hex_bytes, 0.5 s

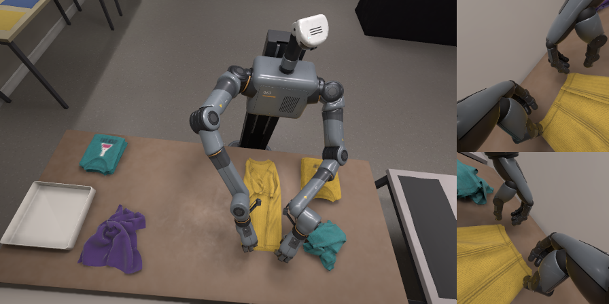R 163 1014 134, 1 100 0, 37 -1 -93, 29, tips 17 24 123, 26 70 124, 6 69 125, -15 70 121. L 308 1020 98, -3 100 1, 49 0 87, 28, tips 17 -25 124, 26 -69 125, 6 -69 125, -15 -69 121. Base. Camera 1085, 6 87 49, 100 -7 0

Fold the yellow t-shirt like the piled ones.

7AE86C82A8157F3819B2F800800800800800800800800800800800800800800800800800800B5A800800800800800800800800800800800800800800800
